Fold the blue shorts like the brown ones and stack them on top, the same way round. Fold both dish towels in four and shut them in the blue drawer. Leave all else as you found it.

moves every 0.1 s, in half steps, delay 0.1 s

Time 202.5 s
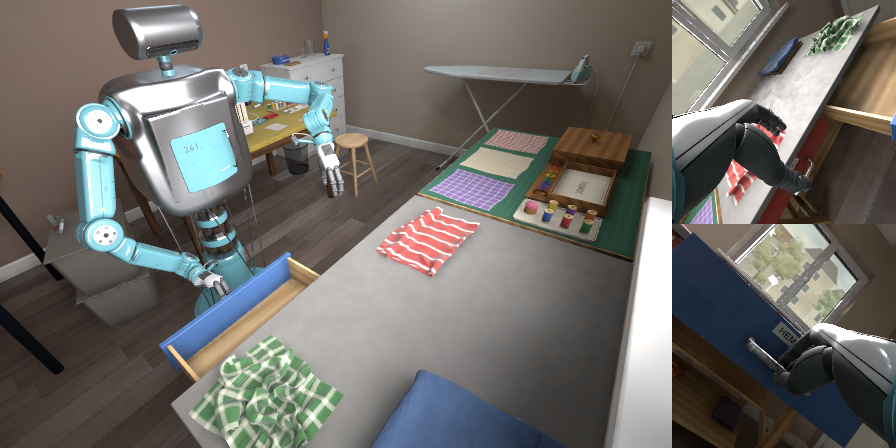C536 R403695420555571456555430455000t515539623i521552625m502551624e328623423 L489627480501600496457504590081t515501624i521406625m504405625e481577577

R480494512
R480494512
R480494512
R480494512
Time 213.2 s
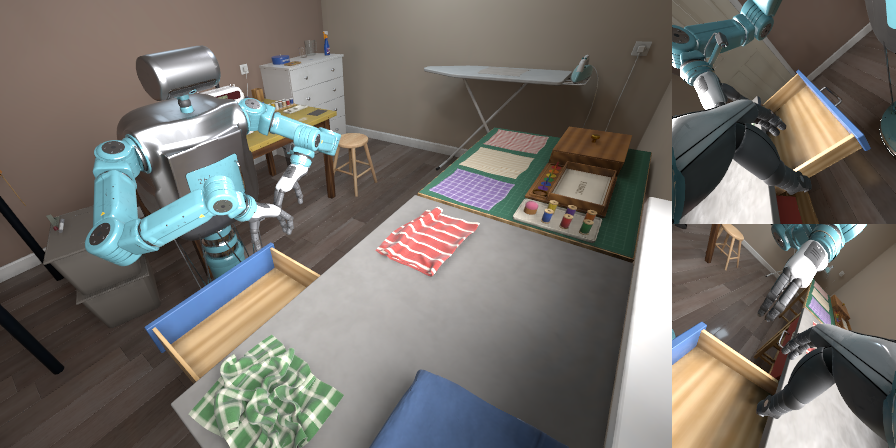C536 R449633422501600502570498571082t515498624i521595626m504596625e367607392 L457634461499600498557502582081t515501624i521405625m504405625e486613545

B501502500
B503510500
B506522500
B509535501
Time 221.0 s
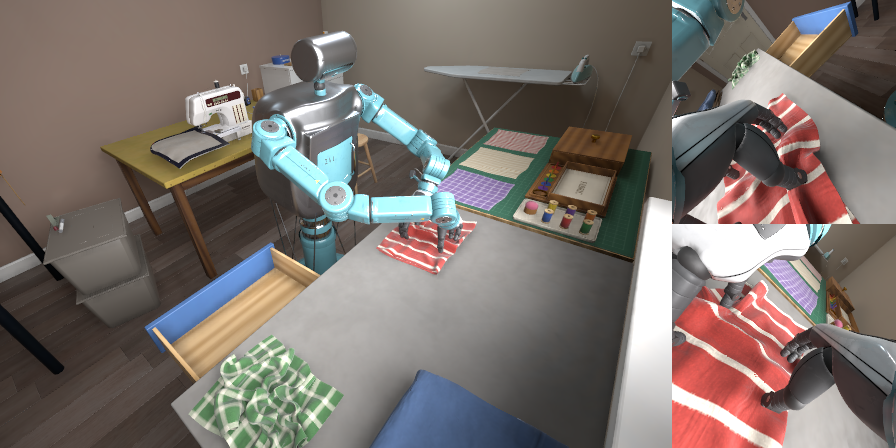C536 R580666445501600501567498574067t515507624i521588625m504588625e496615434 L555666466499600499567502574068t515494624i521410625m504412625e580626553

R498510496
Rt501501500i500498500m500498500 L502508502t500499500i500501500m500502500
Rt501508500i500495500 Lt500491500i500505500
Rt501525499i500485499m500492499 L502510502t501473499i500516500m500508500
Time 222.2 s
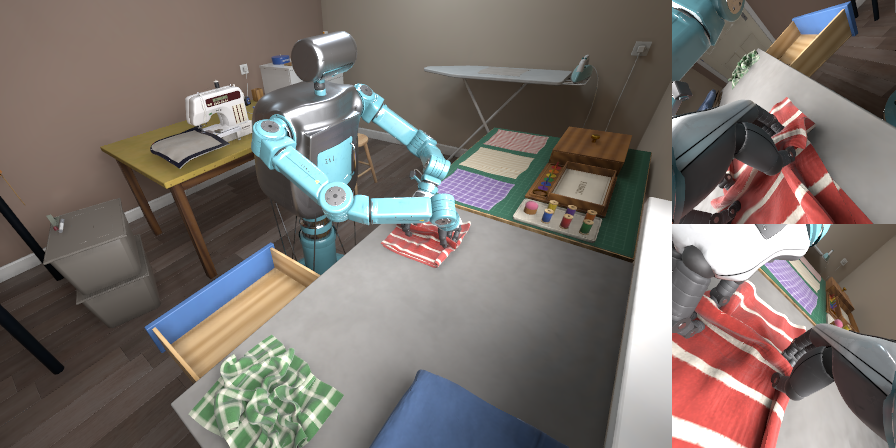C536 R580666445502600502567498574020t516534622i520566624m504571624e496615434 L555666466499600498567502574016t516464622i520436623m504430624e580627553

Rt499476502i501516501m500511501 Lt499525501i501480501m500487501
Rt500480500i500505500m500503500 Lt499520500i501488500m500495500
Rt500483500 Lt500517500i500492500m500499500
Ri500497500 Lt500513500i500497500
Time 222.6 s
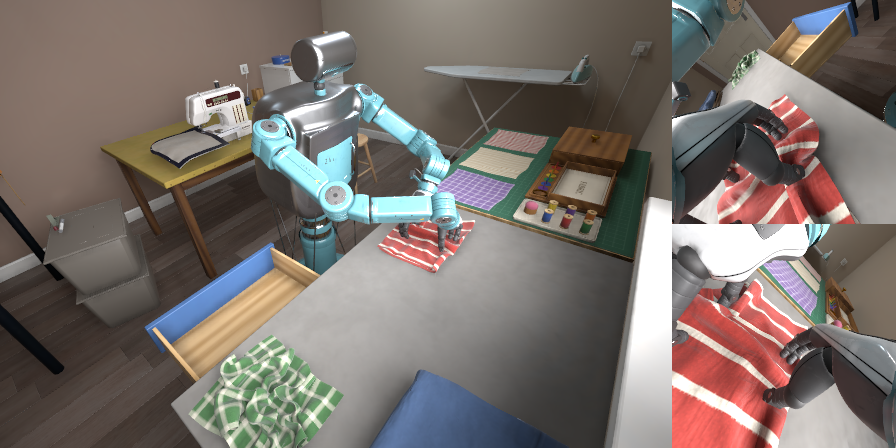C536 R580666445502600501567498574058t515511624i521585625m504584625e496615434 L555666466499600498567502574059t515489624i521413625m504416625e580627553

Rt500491500i500498500m500499500 Lt501502500i500498500
Rt501507500i500495500m500498500 Lt501484499i500508500m500503499
Rt501524498i500488499m500494499 Lt502467496i499519499m500508499
Rt502538494i499480497m500490498 Lt504454489i499528496m500513497
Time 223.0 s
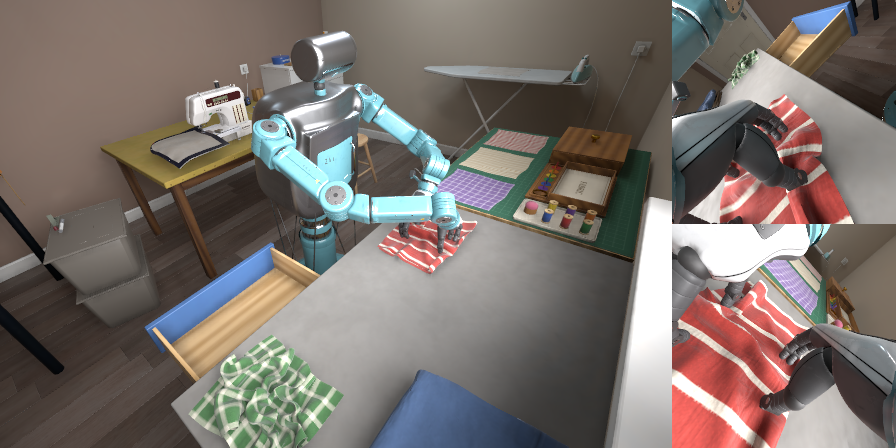C536 R580666445501600501567498574061t515506624i521581625m504582625e496615434 L555666467499600499567501574060t515490624i521414625m504417625e580626553

Rt502537493i499482497m500489498 Lt504462489i499524496m500513498
Rt502523495m500491499 Lt502480493m500510498
Rt501502500i500499500m500498500 Lt499502501i500502500m500502500
Rt499486505i501507502m500502502 Lt498516507i501496502m500498502
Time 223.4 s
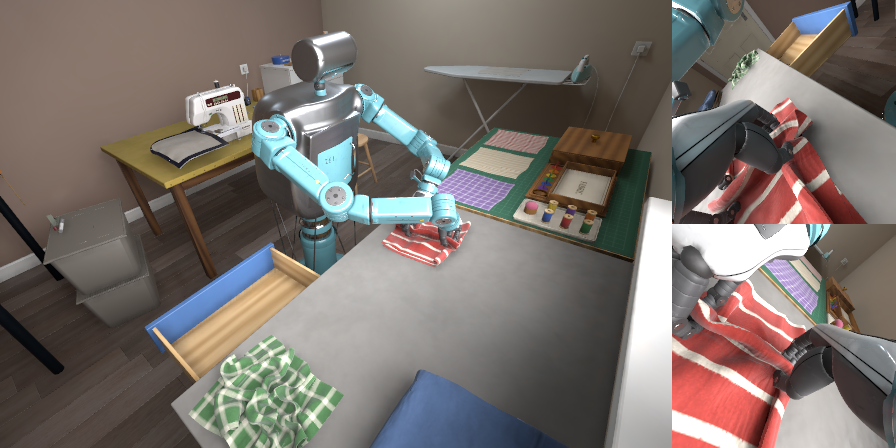C536 R580666445501600501567498574010t517542619i520563623m504570623e496615434 L555666467499600498567502574004t518453616i520436623m504432622e580627553

Rt498475505i501515502m500508502 Lt498530508i501486503m500490503
Rt498483504i501510502m500502502 Lt498523507i501491503m500497503
Rt499481503i500511502m500505502 Lt499519503i500486502m500493502
Ri500502501m500500501 L500510500500500500500t499510502i500494501m500500501
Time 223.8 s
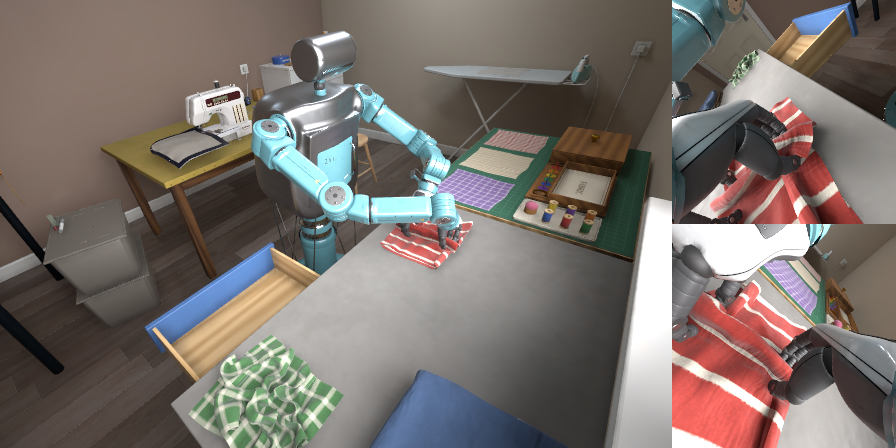C536 R580666445502600502567498574034t515526623i521574625m504575625e496615434 L555666466499600498567502574032t515474624i521428625m504426625e580627553

R498510496500500500500t500487502i500500501 L502510502t500511501i500494500m500498500
R498512496t500495501i500496500m500497500 Lt500507501i500500501m500502500
Rt500504499i500497499m500498499 Lt500507501i500501500
Rt501514497i500492498m500496498 Lt500495499i500505499m500503499
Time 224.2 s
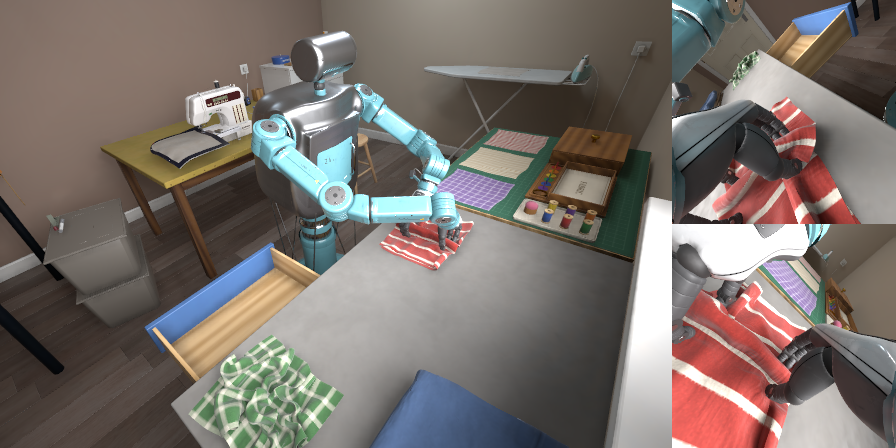C536 R580666445502600502567497574039t515520624i521574626m504574626e496615434 L555666466499600498567502574039t515478624i521423626m504425626e580627553

R496512496502500500500t502527493i499485496m500492497 L502510502500500502500t502479495i500514497m500507498
Rt504537486i499478493m500488496 Lt503465488i499522494m500511496
R500508500t504534486i499479493m500488497 Lt504461484i499524492m500513496
Ri500484494m500490498 Lt503472487i499520493m500512497
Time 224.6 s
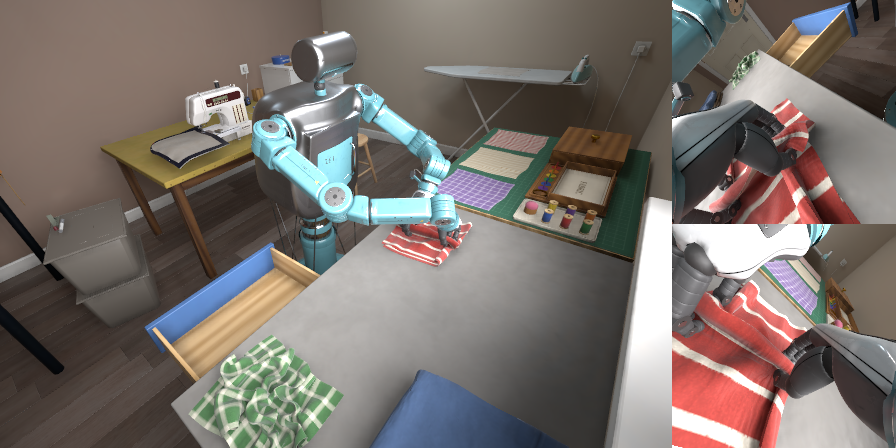C536 R580667445502600502567497574003t517545618i520561622m504565622e495615434 L555666467498600498567503574005t517456618i520438622m504434623e580627554

Rt502515493i500485495 L502504500t502483492i500516495
R500510496t502515494i500484495m500493499 L502506500t502482491m500508498
Rt502513494m500493498 L502508500t502483492
Rt502513494i500485495m500492498 L500510500500500502500t501485494i500515495m500507498
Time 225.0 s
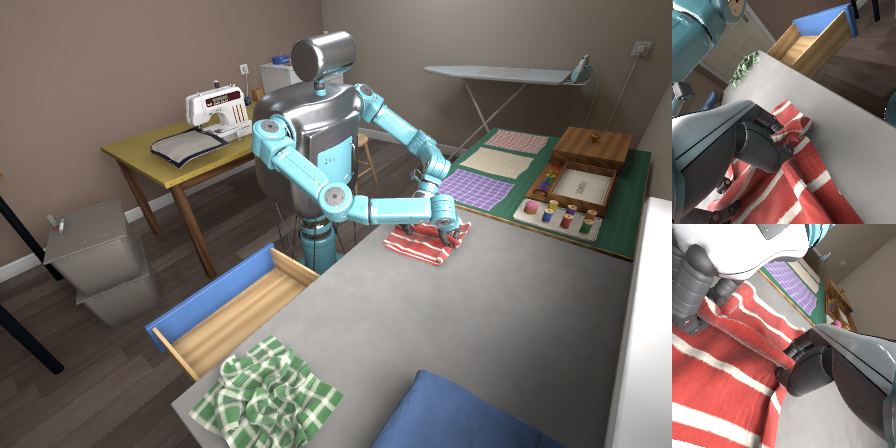C536 R580666445503600503567496574000t517547618i521561623m504563623e496615434 L555666467498600497567503574001t517454619i521439623m504438623e580627554

R498510498500500500500t501512495i500486495m500493498 Lt501487495i499514496
Rt501515494i499484495m501492498 Lt501484493i499516494m501508498
Rt502519491i499481493m501490497 Lt501481491i499518493m501509497
Rt502522488i499479491m501489496 Lt502478488i500520491m501510496
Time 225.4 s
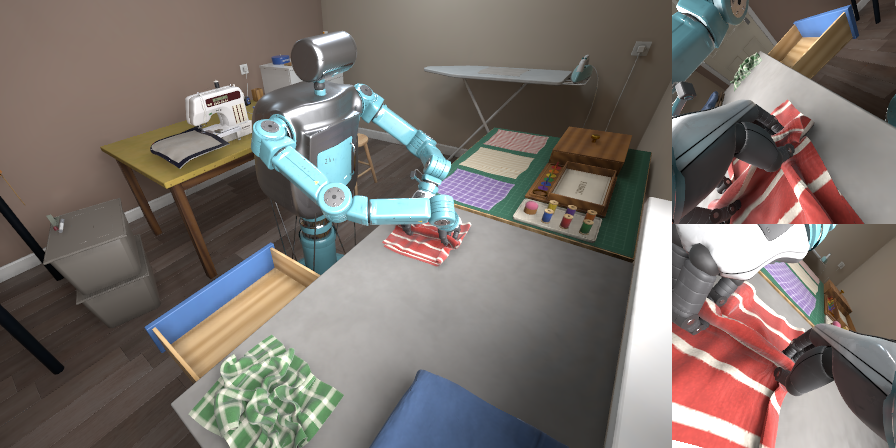C536 R580666445503600503566495575000t517546619i521561624m504562624e495616434 L555666466497600497567504574000t517454620i520439624m504439624e580627554

Rt503525486i499477490m500488495 L500510500t503475486i500522490m500512495
Rm500487495 L500508500t503474486i499523490
R498510498500500502500t502526485i497477489 L500508502500500500500t502474485
Ri499476489 Lt503474485i491519491m501511495
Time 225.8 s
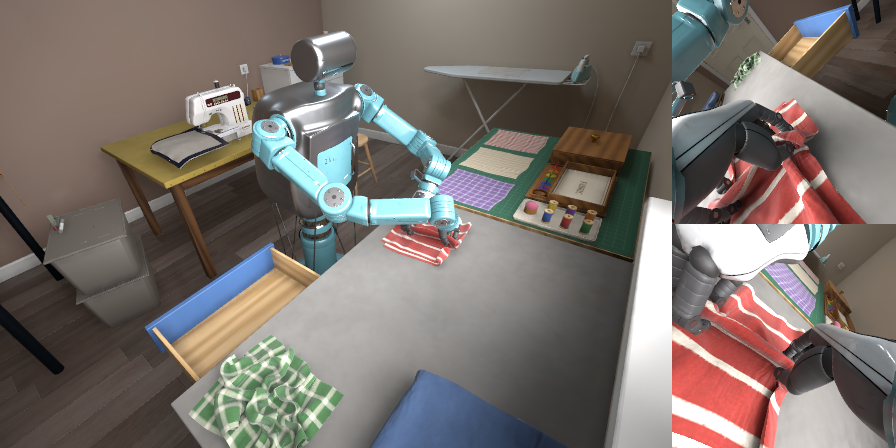C536 R580666445503600503566495575000t517546620i520561625m504561624e495616434 L555666466497600497567504574000t517452619i529443623m503441624e580627554

R500510498500502500500i499475489 L500510502m501512495
Rt503526485 Li492520491
Rm500487494 Li497523490
R498510498500500502500t502527484 L502508502m502513495
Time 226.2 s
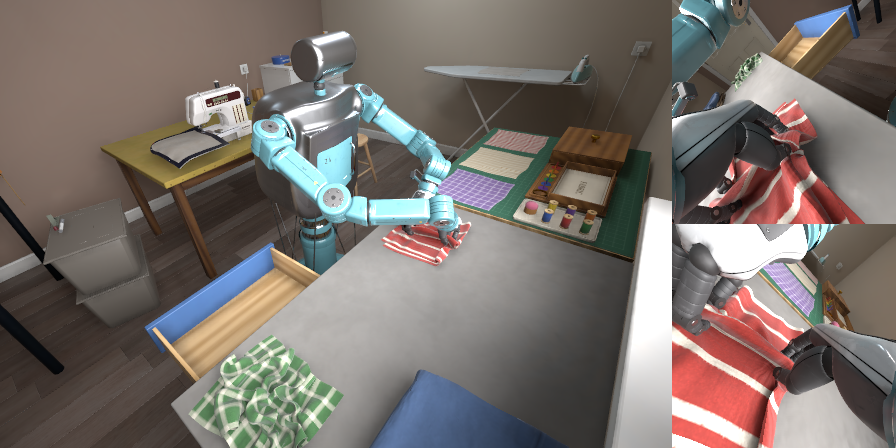C536 R580666445504600504567494574000t518546620i523561625m505561624e495616434 L555666466497600496567505574000t514451619i526443624m503441624e580627554

Lt506475485
L502510500t508474485i498522489
Li499523489m502514494
hold
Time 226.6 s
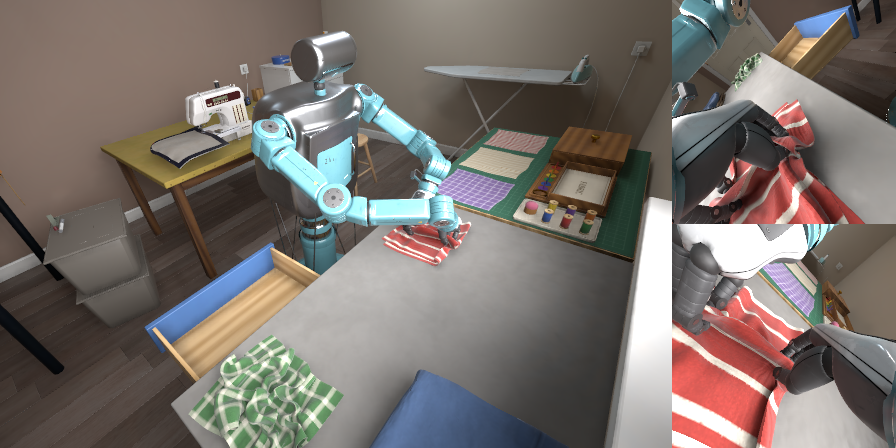C536 R580666445504600504567494574000t518546620i523561625m504560624e495616434 L555666466497600496567505574000t511451619i521442624m503441625e580627555

hold
Lm502515493
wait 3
R498506498 L500506502
R498502498 L500502502
R500494498i496475488 L498494502t508473484
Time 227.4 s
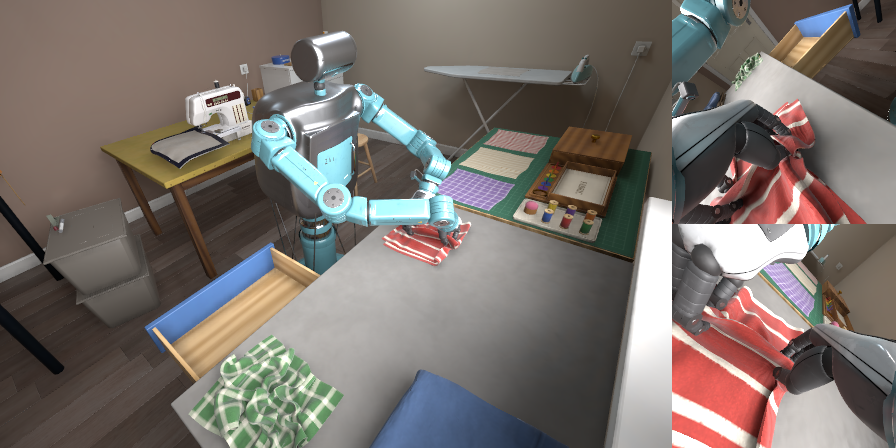C536 R580666445504600504567494574000t518546620i523561625m504560624e495616434 L556666466497600496567505574000t512451619i524444624m504440625e580627554

R500484500 L498484502
R500474500m501487494 L500474500
R500468498 L500470500
R500468498 L500468500m501516492
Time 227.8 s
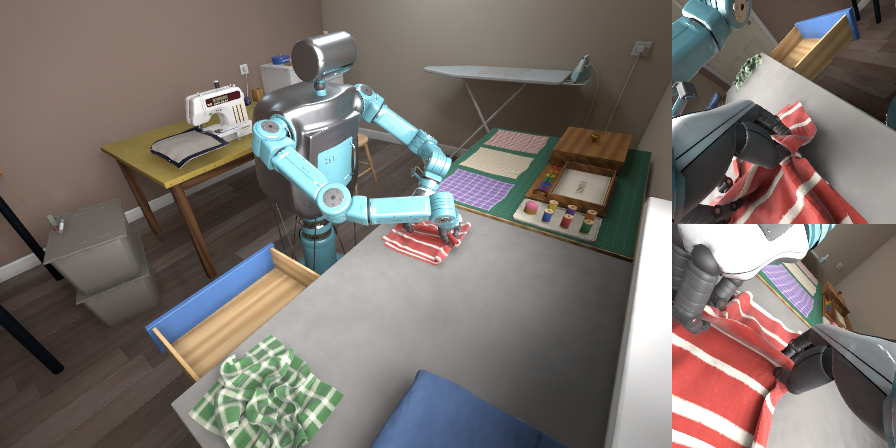C536 R580663445504600504567495574000t518546620i523561625m504560624e494615433 L556663466497600496567505574000t512451620i524444624m504440626e581626554

R500470500 L500470500
R500472500 L498472500
R500476500 L500476500i496522489
R500482500 L500482498
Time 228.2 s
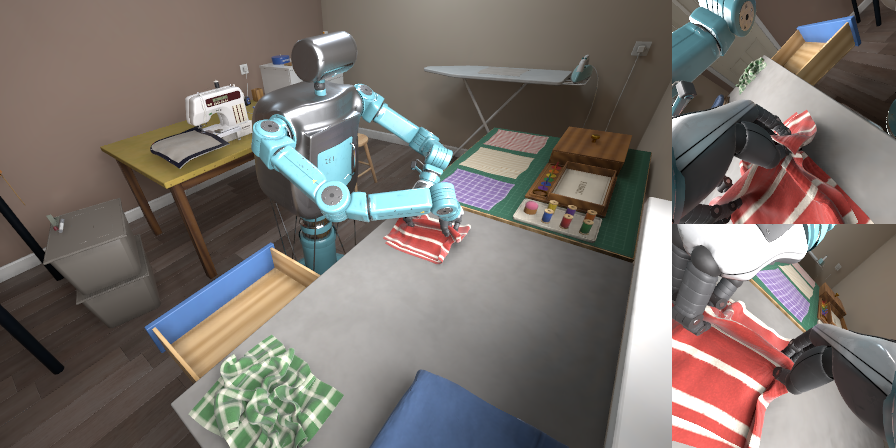C536 R580656445504600504567495574000t518546620i523561625m505560624e494613431 L556656467497600496567504574000t511450620i524444624m503440626e582624553

R502490500 L500490500500500502500
R502496500 L500496500
hold
L498500500
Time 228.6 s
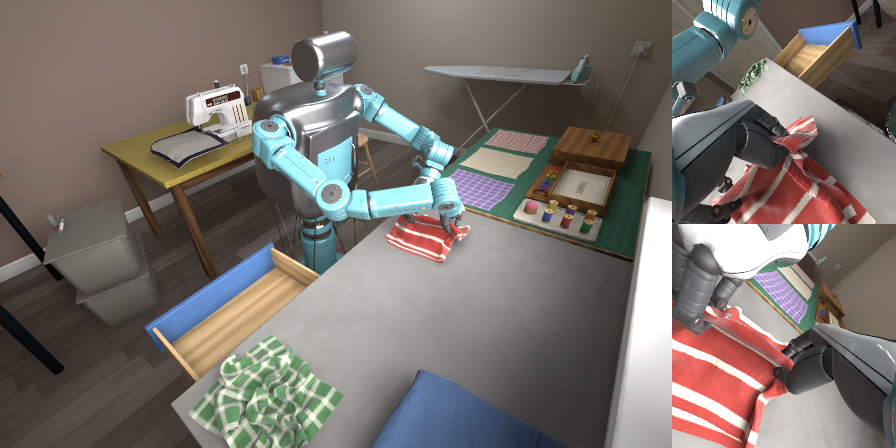C536 R580653445503600504567495574000t518546620i523561625m505560624e495611431 L556653466497600496567505574000t510450619i521444624m502440626e583623553

hold
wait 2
R498500500
hold
hold
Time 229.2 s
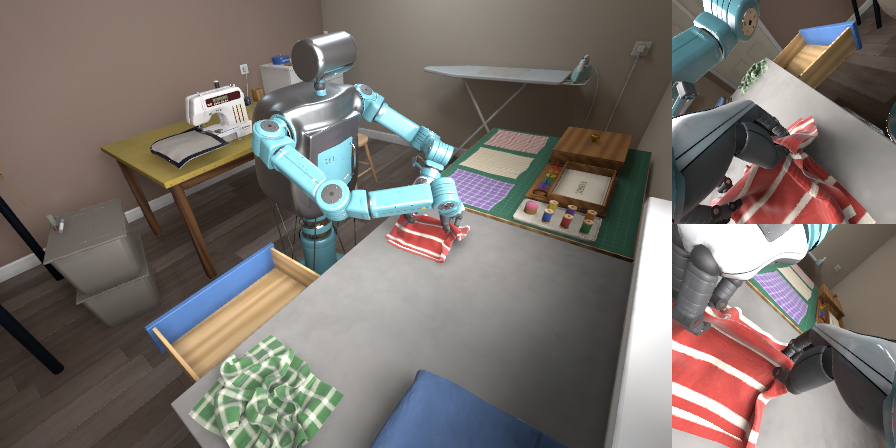C536 R580653445504600504567495574000t518546620i523561625m505560624e494611431 L555653466497600496567505574000t510450619i521444624m502440626e583623553

R500502500
hold
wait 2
R500496500 L500498500
R500492500 L498492500
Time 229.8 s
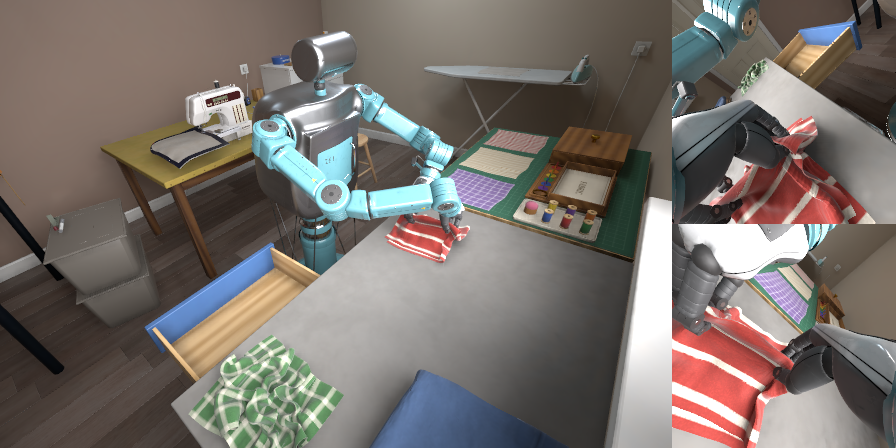C536 R580654445503600504567495574000t518546620i523561625m505560624e494612431 L555653466496600496567505574000t510450619i521444624m502440626e583623553

R500484500 L498484500
R500476500 L500476500
R500468500 L500468500
R500462500 L500462500
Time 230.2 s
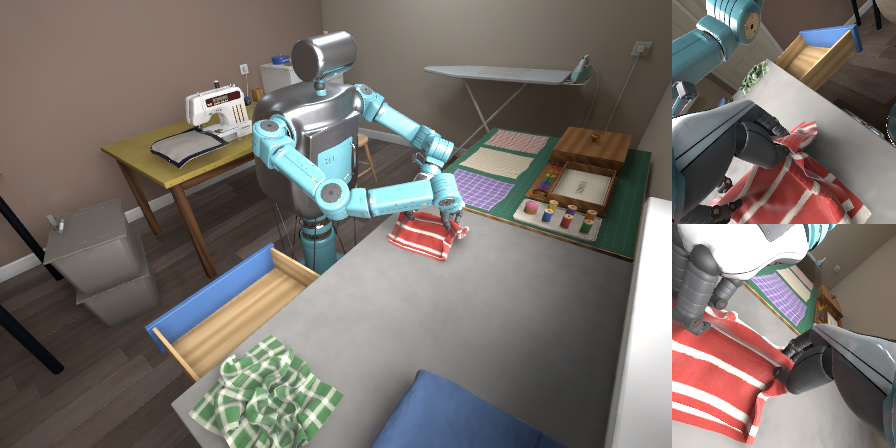C536 R580650445503600504567495574000t518546620i523561625m505560624e494610430 L555650466497600496567505574000t510450619i521444624m502440626e583621552

R500458500 L500460500
R500458500 L500458500
R500458498 L500458500
R500460500 L500458500
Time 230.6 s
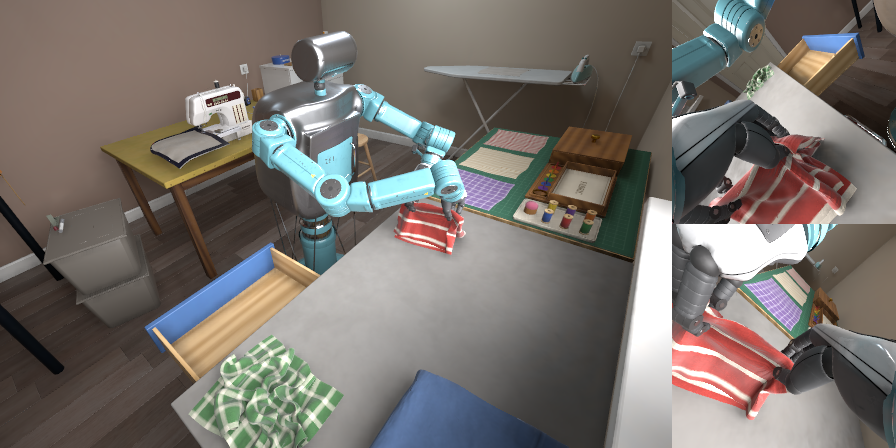C536 R580641445504600504567495574000t518546620i523561625m505560624e495607429 L555641466496600496567505574000t510450619i521444624m502440626e585618551

R500458500 L500458500
R500460500 L500460500
R500466500 L500466500
R502472500 L500472500
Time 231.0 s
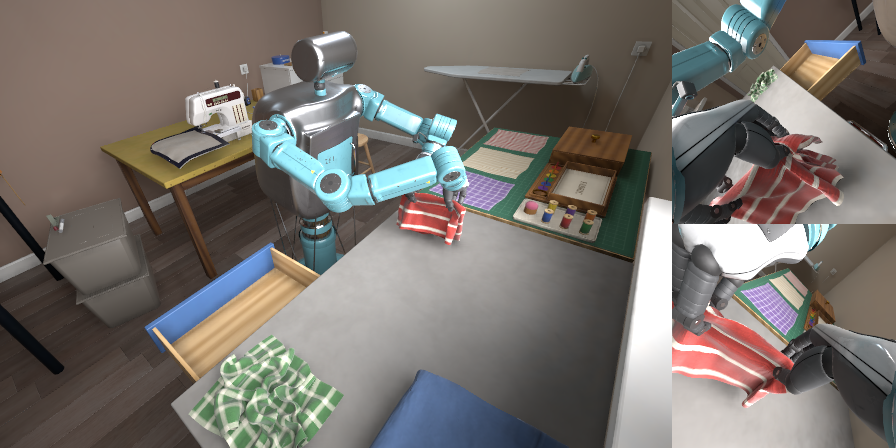C536 R580632445504600504567495574000t518546620i523561625m505560624e496603428 L555632466497600496567505574000t510450619i521444624m502440626e586613549

R502482500 L500482500
R500488500e500486496 L500488500
hold
hold
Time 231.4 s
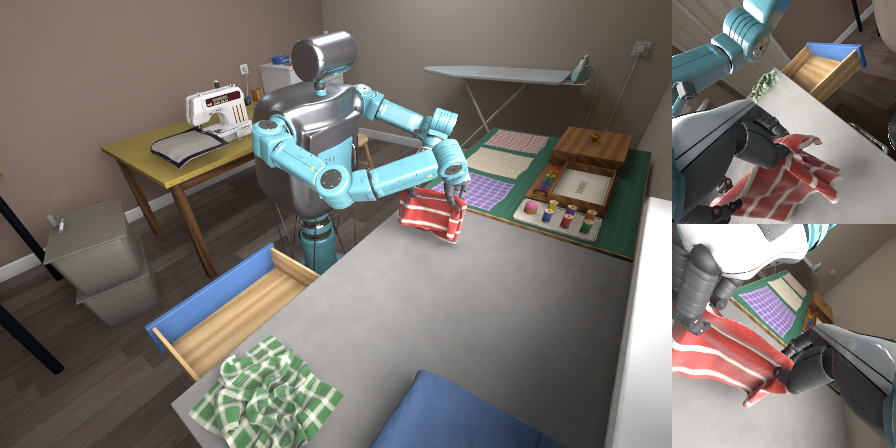C536 R580629445503600504567495574000t518546620i523561625m505560624e496600428 L555628467496600496567505574000t510450619i521444624m502440626e586611548

hold
hold
hold
hold
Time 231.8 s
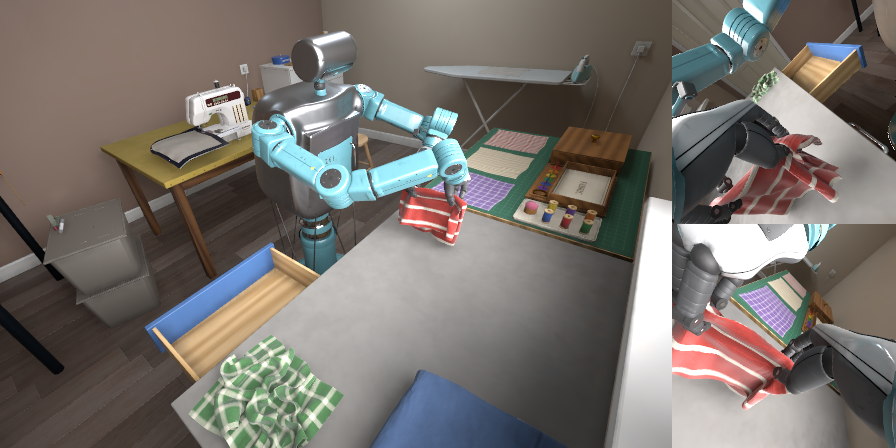C536 R580629445503600504567495574000t518546620i523561625m505560624e496599428 L555628466496600496567505574000t510450619i521444624m502440626e586611548

hold
hold
hold
hold
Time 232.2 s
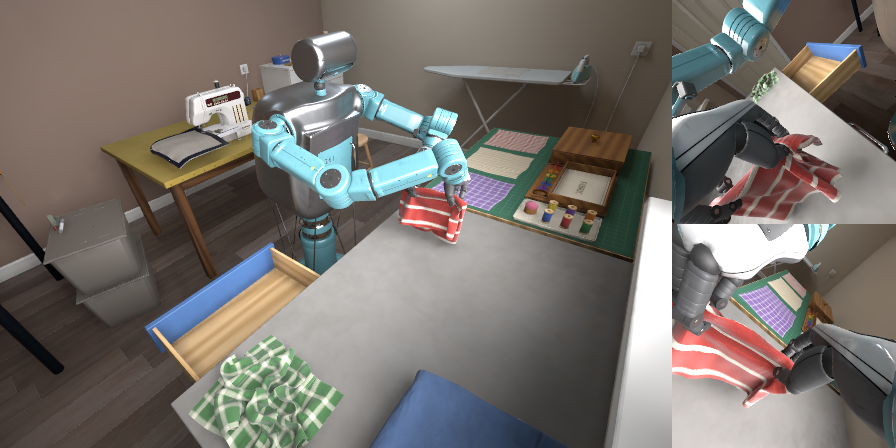C536 R580629445503600504567495574000t518546620i523561625m505560624e496599428 L555629466496600496567505574000t510450619i521444624m502440626e586611548

hold
hold
hold
hold
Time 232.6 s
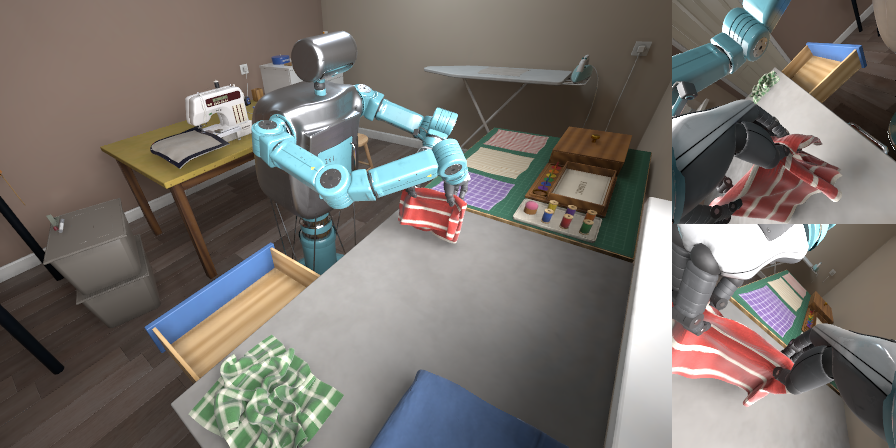C536 R580629445503600504567495574000t518546620i523561625m505560624e496599428 L555629467496600496567505574000t510450619i521444624m502440626e586611548

hold
hold
hold
hold
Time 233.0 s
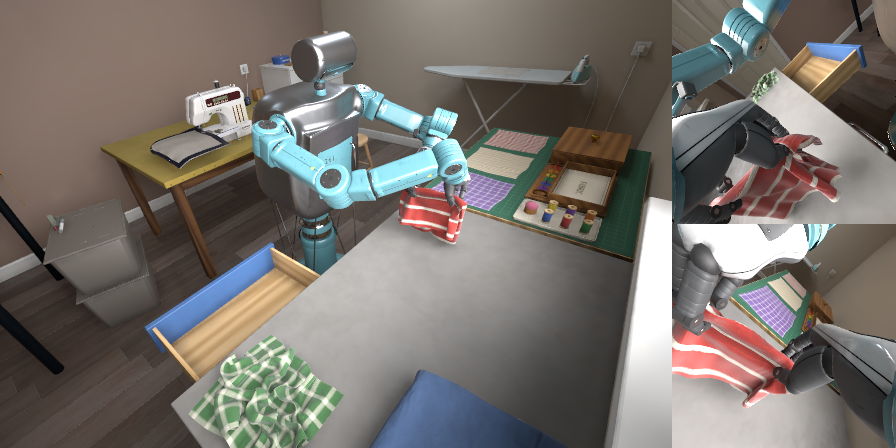C536 R580629445503600504567495574000t518546620i523561625m505560624e496599428 L555629467496600496567505574000t510450619i521444624m502440626e586611548

hold
hold
R496496504 L496498502
R492494508 L490494506
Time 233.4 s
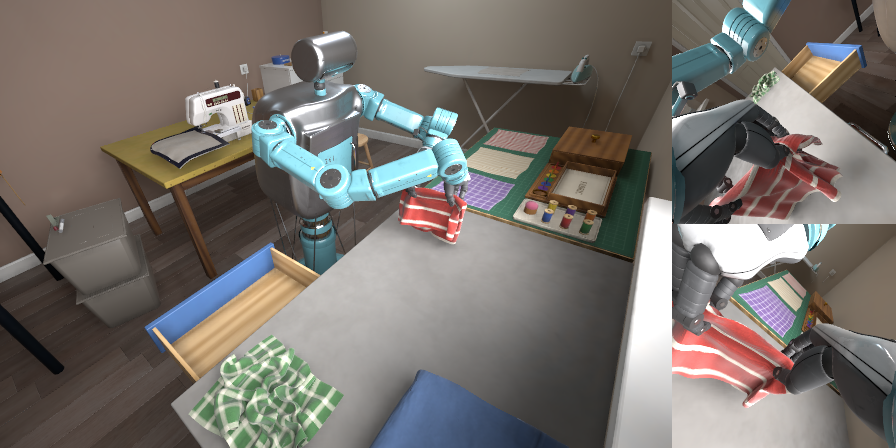C536 R580629445503600504567495574000t518546620i523561625m505560624e496599428 L555628467496600496567505574000t510450619i521444624m502440626e586611548

R486490512 L484488512
R480486516 L480484516
R478484518 L478484520
R478484516 L478484518
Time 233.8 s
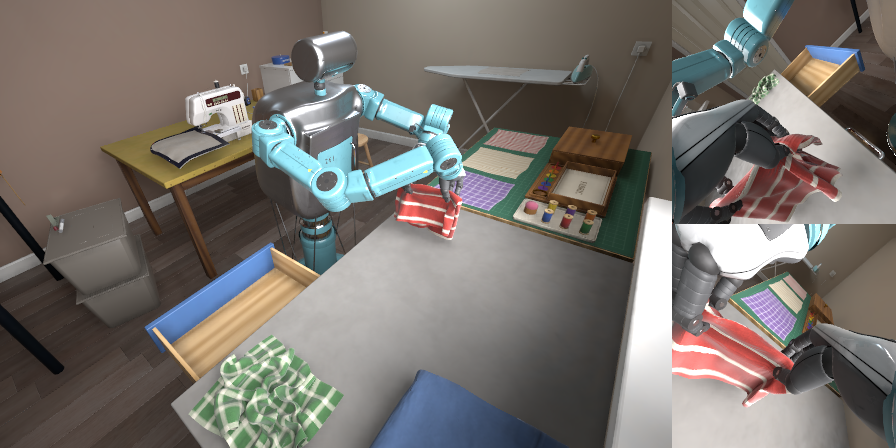C536 R576626448504600503567495574000t518546620i523561625m505560624e494600426 L552626469497600496567505574000t510450619i521444624m502440626e587611548

R482486514 L484488514
R488490508 L488492510
hold
hold
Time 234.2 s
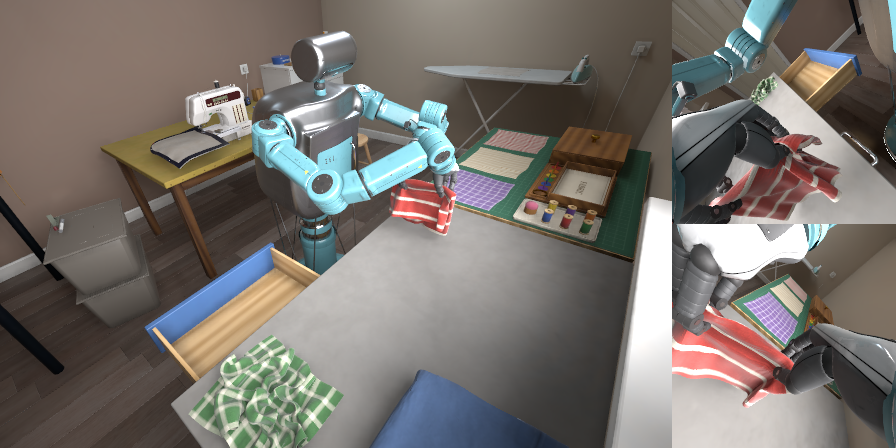C536 R573624450504600503567495574000t518546620i523561625m505560624e491601424 L548624472497600496567505574000t510450619i521444624m502440626e587610549

R500500500
hold
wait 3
B499499500
B494496500
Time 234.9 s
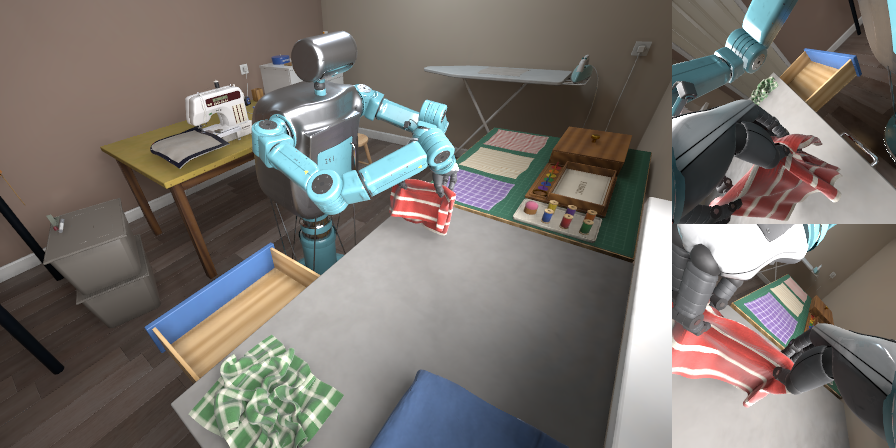C536 R573624450503600504567495574000t518546620i523561625m505560624e491601424 L548624472496600496567505574000t510450619i521444624m502440626e587610549

B484491500
B473484500
B464477500
B456472500
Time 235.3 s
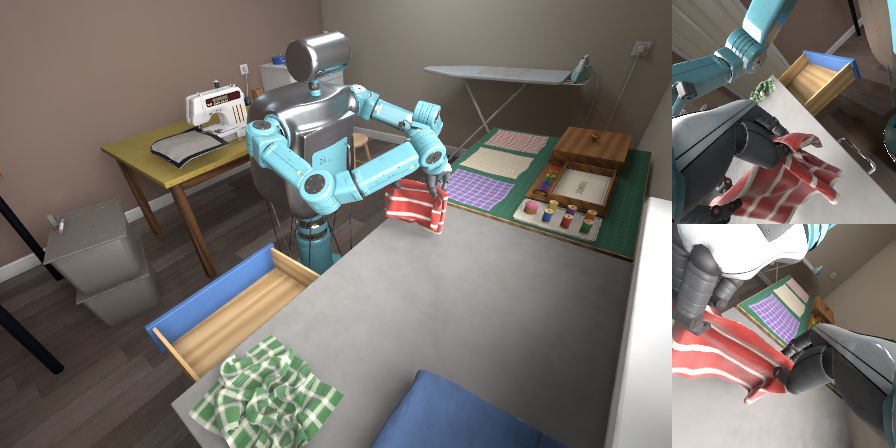C536 R566624451503600504567495574000t518546620i523561625m505560624e484601425 L542624473496600496567505574000t510450619i521444624m502440626e580610550

B450470500
B447468500
B447467500
B450468500
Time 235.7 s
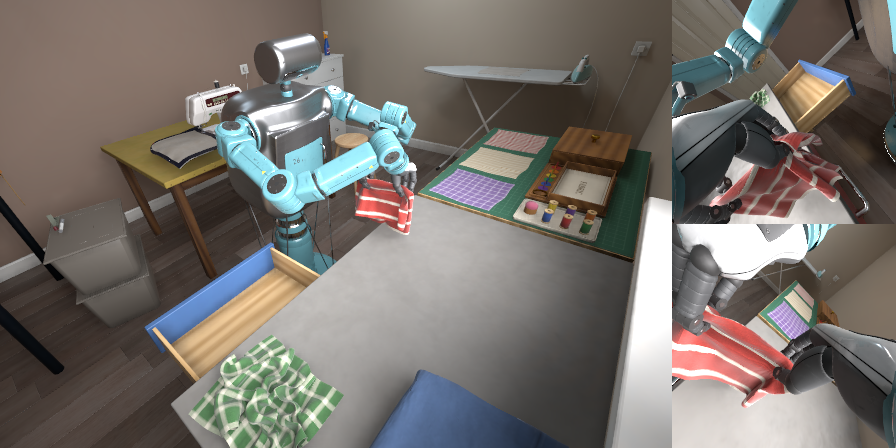C536 R541624455503600504567495574000t518546620i523561625m505560624e459601428 L516624476496600496567505574000t510450619i521444624m502440626e555610554

B454471500
B460476500
B468481500
B478487500
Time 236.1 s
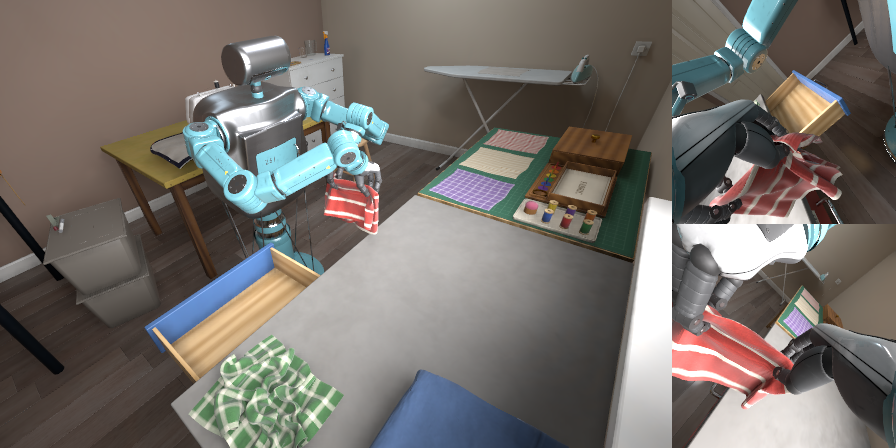C536 R516623458504600504567495574000t518546620i523561625m505560624e435601431 L492624479497600496567505574000t510450619i521444624m502440626e531610557

B490493500
B498495500
B500489500
B498478500
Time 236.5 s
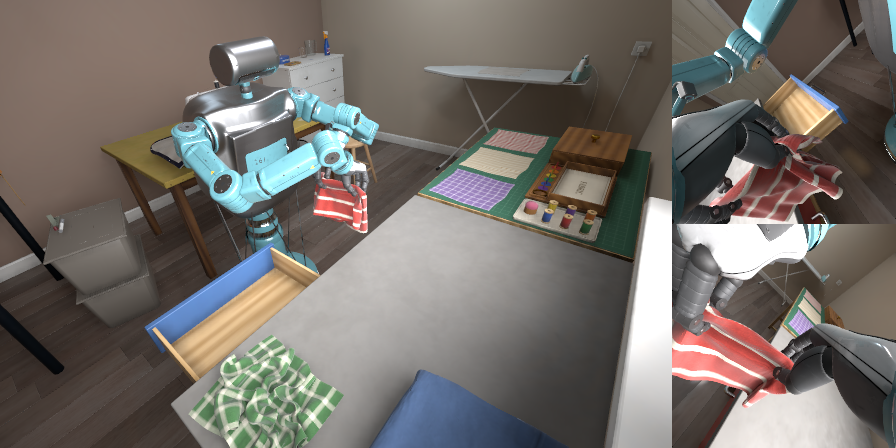C536 R509624458504600504567495574000t518546620i523561625m505560624e427601432 L485624480497600496567505574000t510450619i521444624m502440626e524610557

B496466499
B494456499
B494448500
B493442500
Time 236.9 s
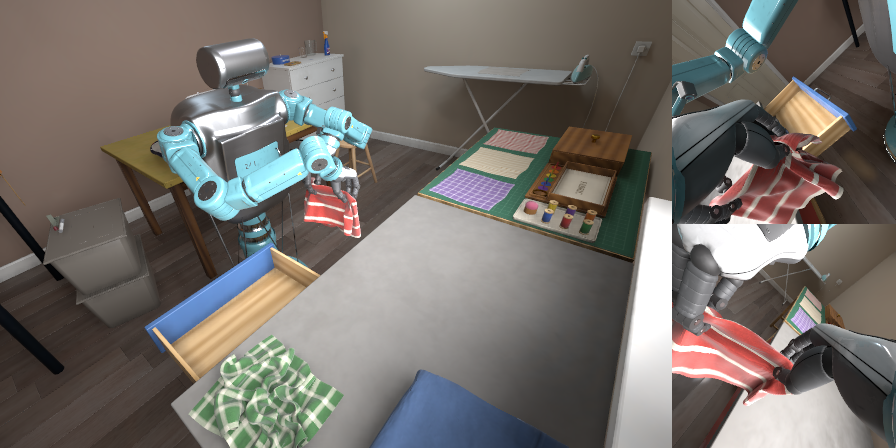C536 R500624448503600503567495574000t518546620i523561625m505560624e418601422 L475624470496600496567505574000t510450619i521444624m502440626e514610547

B493438500
B493436500
B493436500
B493438500
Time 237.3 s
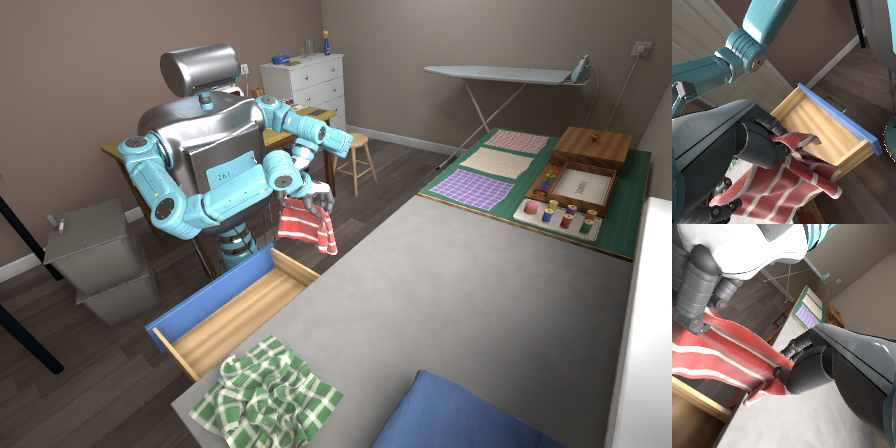C536 R480624429503600504567495574000t518546620i523561625m505560624e398601403 L456624451496600496567505574000t510450619i521444624m502440626e495610528

B493442500
B494448500
B495455500
B496464500
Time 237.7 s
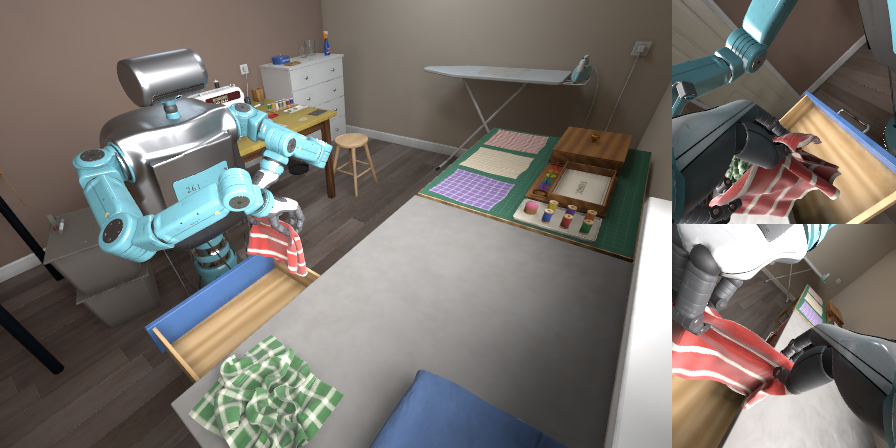C536 R461624411504600504567495574000t518546620i523561625m505560624e379601385 L437624433497600497567505574000t510450619i521444624m502440626e476610510

R502500502 B497475500
B499486500
hold
hold
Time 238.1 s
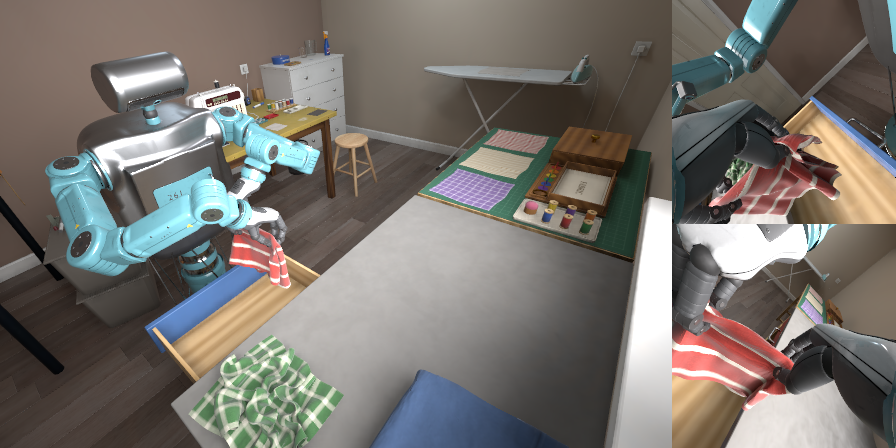C536 R452624402504600504567495574000t518546620i523561625m505560624e371601376 L428624424497600497567505574000t510450619i521444624m502440626e467610501

hold
hold
hold
hold
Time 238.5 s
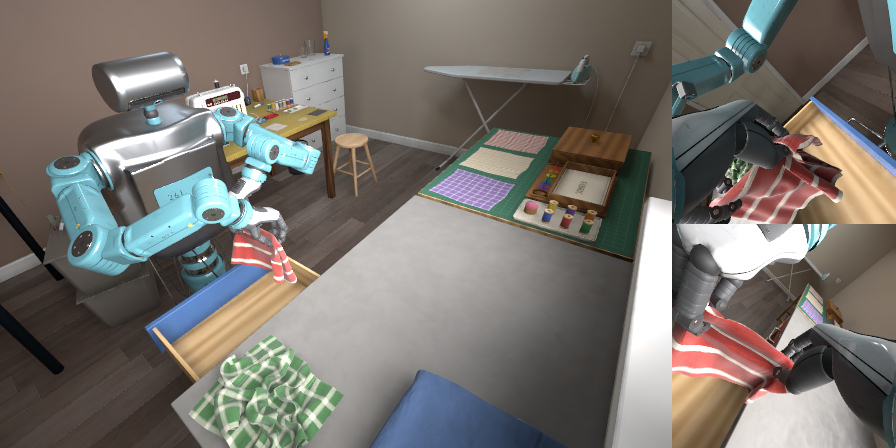C536 R453624403503600504567495574000t518546620i523561625m505560624e371601376 L428624424497600496567505574000t510450619i521444624m502440626e467610502

hold
hold
hold
hold
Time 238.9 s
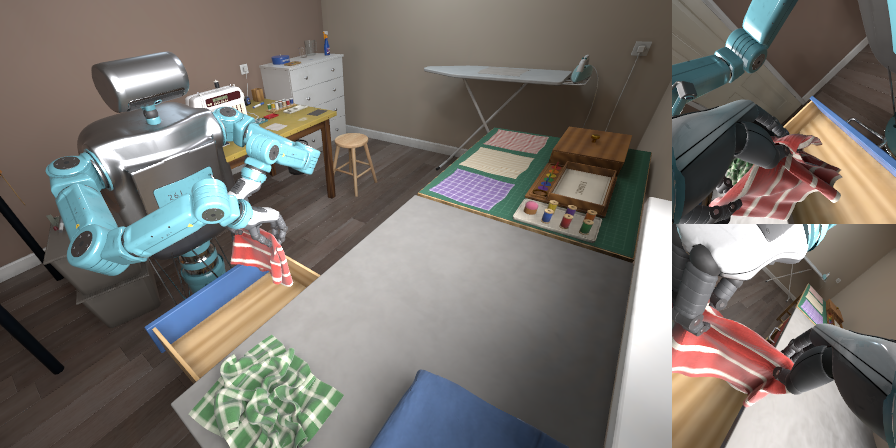C536 R453624403503600504567495574000t518546620i523561625m505560624e371601376 L428624424496600496567505574000t510450619i521444624m502440626e467610502

hold
hold
hold
hold
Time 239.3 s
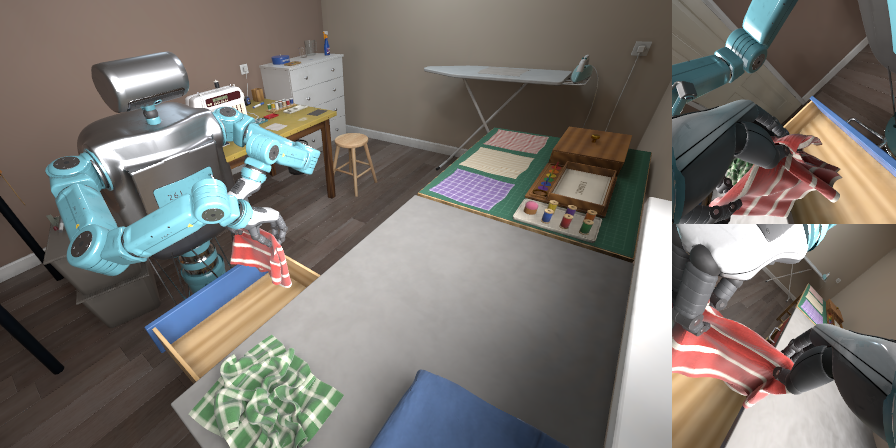C536 R453624403503600504567495574000t518546620i523561625m505560624e371601376 L428624424496600496567505574000t510450619i521444624m502440626e467610502

hold
hold
hold
hold
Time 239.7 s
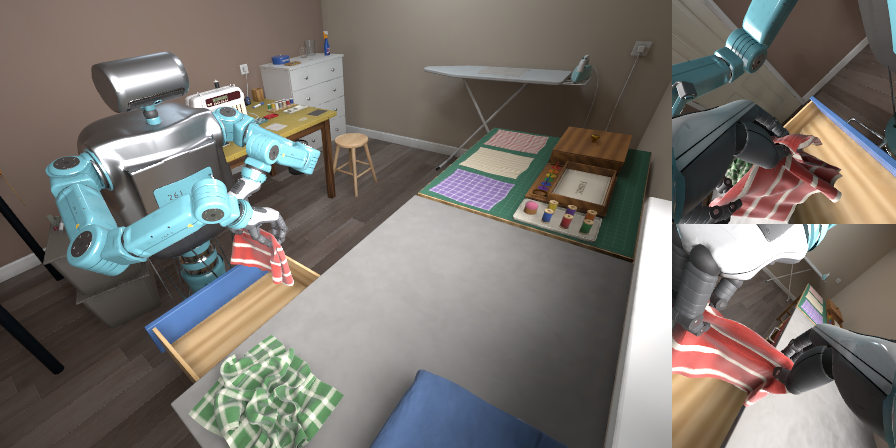C536 R453624403503600504567495574000t518546620i523561625m505560624e371601376 L428624424496600496567505574000t510450619i521444624m502440626e467610502

hold
hold
hold
hold
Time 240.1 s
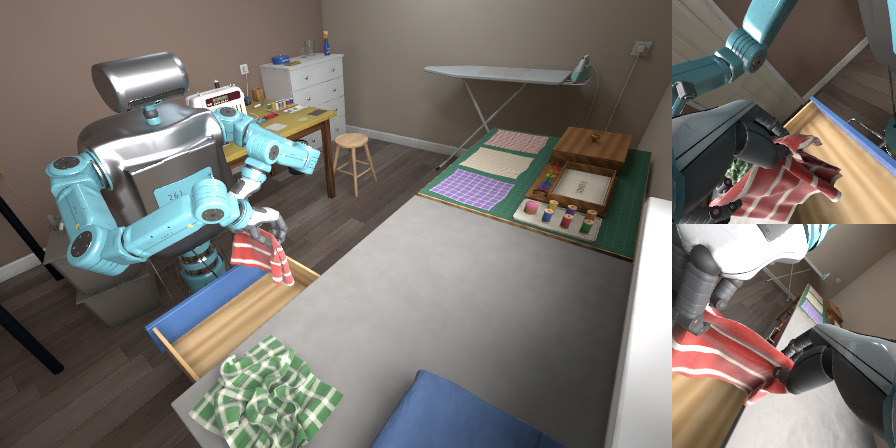C536 R453624403503600504567495574000t518546620i523561625m505560624e371601376 L428624424496600496567505574000t510450619i521444624m502440626e467610502

hold
hold
hold
hold
